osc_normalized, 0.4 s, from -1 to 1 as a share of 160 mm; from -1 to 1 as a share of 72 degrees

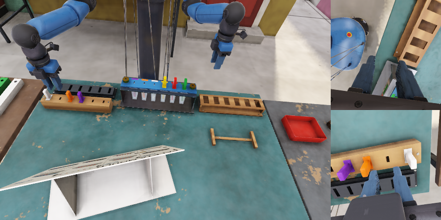R 536 -346 125, 0 1 -100, -1 -100 -1, 27. L 376 340 189, 0 0 -100, 99 16 0, 38. Base. Camera 1072 85 692, -62 5 -78, -3 100 8

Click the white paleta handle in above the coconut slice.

[0.017, -0.297, -0.037, -0.003, -0.004, 0.007, 0.41, 0.000, 0.000, 0.000, 0.000, 0.000, 0.000, 0.19, 0.000, 0.000, 0.000]
